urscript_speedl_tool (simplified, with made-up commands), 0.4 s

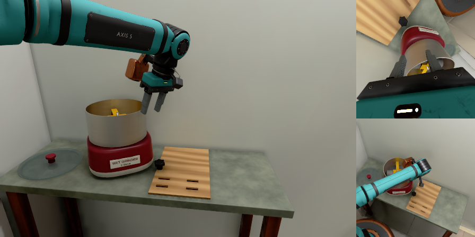R -87 223 676, -31 94 10, -63 -12 -77, 52. Camera 460, 0 35 93, 100 -1 0

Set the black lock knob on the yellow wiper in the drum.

speedl(in_tool([0.115, -0.044, 0.192, -0.10, -0.47, -0.67]), a=5)
rq_move(135)
